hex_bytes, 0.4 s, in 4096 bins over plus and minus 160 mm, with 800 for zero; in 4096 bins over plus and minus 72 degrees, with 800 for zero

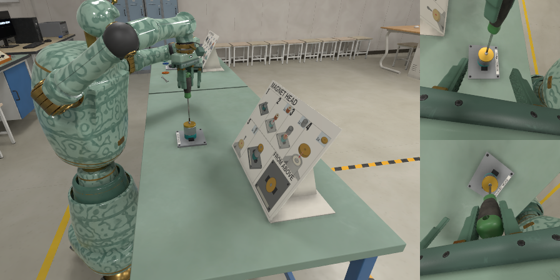R -95 300 1008, 0 100 0, -54 0 -84, 32. L -97 332 1108, -2 68 -74, -100 -1 3, 72. Base. Camera 540, -1 48 88, 100 2 0

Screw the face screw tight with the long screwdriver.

7F48038528048057BDFFF800800800800800800595800800800
